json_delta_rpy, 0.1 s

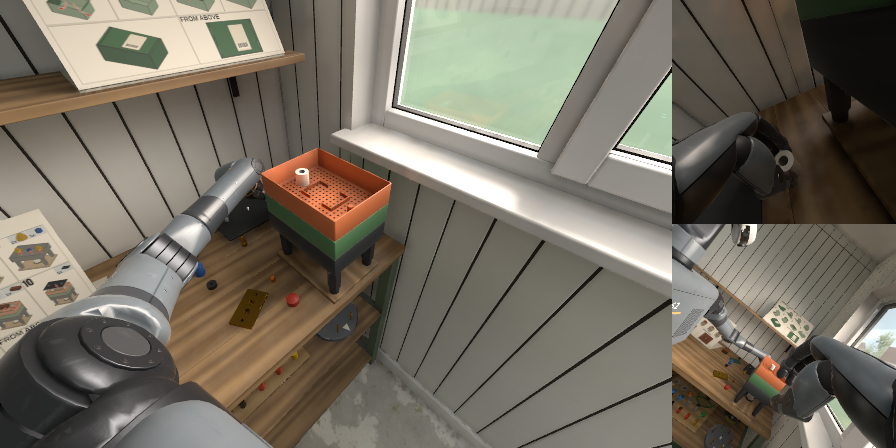R 360 -205 440, 11 57 -82, 14 80 58, 24, tips 16 26 124, 25 67 124, 6 67 125, -13 40 66. L 630 526 29, -3 -23 -97, -99 12 0, 22, tips 17 -26 123, 25 -65 125, 6 -64 125, -13 -40 61. Base. Head 30 42. Camera 123 42 614, 64 37 -67, 50 -87 0

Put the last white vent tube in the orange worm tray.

{"left": {"grip": 0.08, "index": {"index_x": 0.0, "index_y": 1.1, "index_z": -0.1}, "ring": {"ring_x": 0.0, "ring_y": 0.0, "ring_z": -1.0}}}
